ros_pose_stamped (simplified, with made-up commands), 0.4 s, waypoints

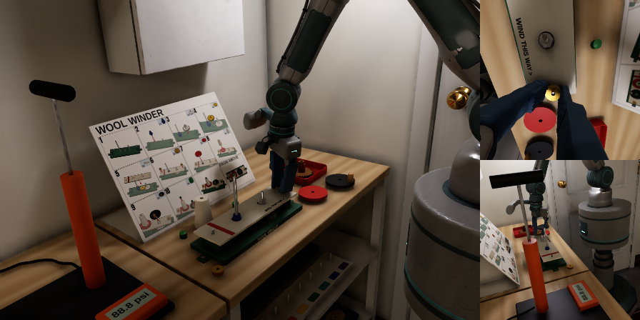R 483 133 63, 12 -4 -99, 94 -32 13, 23. Base. Camera -130 870 517, 66 -65 -37, -71 -70 -6
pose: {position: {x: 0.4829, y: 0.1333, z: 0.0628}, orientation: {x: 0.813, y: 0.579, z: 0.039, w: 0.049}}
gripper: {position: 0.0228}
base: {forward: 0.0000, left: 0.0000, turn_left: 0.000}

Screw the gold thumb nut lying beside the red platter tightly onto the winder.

pose: {position: {x: 0.4808, y: 0.1296, z: 0.0625}, orientation: {x: 0.910, y: 0.410, z: 0.028, w: 0.056}}
gripper: {position: 0.0090}
base: {forward: 0.0001, left: 0.0000, turn_left: 0.000}
